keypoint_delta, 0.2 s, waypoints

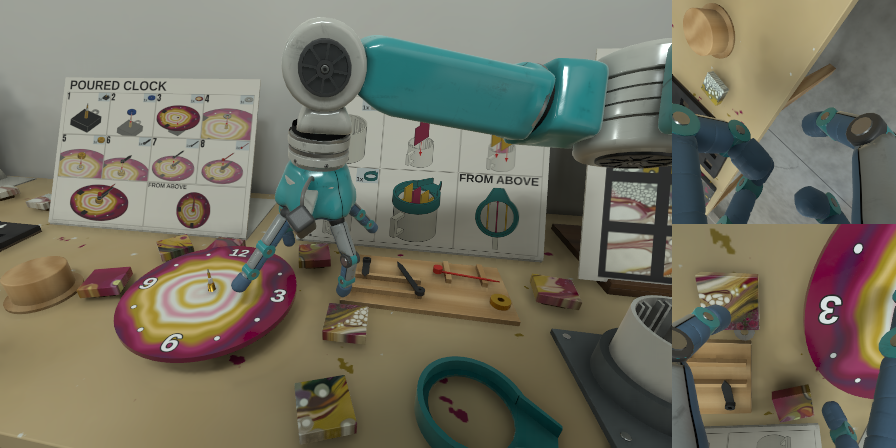R -27 216 329, -8 99 9, -63 -12 77, 94, tips 0 -55 124, 93 0 111, 0 52 123, -97 0 108. L -393 146 134, -20 86 46, 88 36 -30, 32, tips 0 26 122, 19 0 91, 0 -20 123, -19 0 91. Base. Head -34 27. Camera 1151, 0 45 89, 100 0 0

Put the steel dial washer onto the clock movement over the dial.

R504503506519486487522515472t500505500i503500497m500496500r500500500 L500500500496498501504502499t500499499i500500500m500500500r500500500 B500500500 E500500
